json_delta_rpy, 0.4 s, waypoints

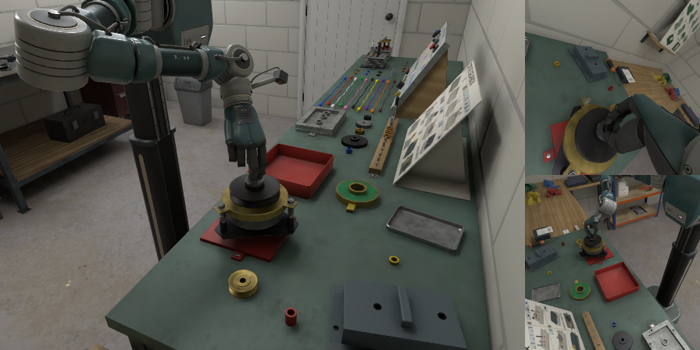R 421 -273 164, -1 0 -100, 64 -77 -1, 10, tips 15 34 124, 24 58 126, 6 60 126, -10 41 58, -21 40 53. Base. Camera 713 -848 534, -37 78 -51, 91 42 -2

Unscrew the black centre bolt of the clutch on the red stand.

{"arm": {"position": {"x": -0.6, "y": 0.4, "z": 0.1}, "rotation": {"roll": -0.1, "pitch": -0.3, "yaw": 51.0}, "grip": 0.00, "thumb": {"thumb_x": 0.2, "thumb_y": 15.0, "thumb_z": -5.0}, "index": {"index_x": -1.0, "index_y": -7.7, "index_z": -3.0}, "middle": {"middle_x": -0.7, "middle_y": -8.8, "middle_z": -3.9}, "ring": {"ring_x": -0.1, "ring_y": 0.3, "ring_z": -0.5}, "little": {"little_x": 0.0, "little_y": 1.0, "little_z": -1.0}}, "base": {"forward": -0.4, "left": 0.4, "turn_left": 0.0}}
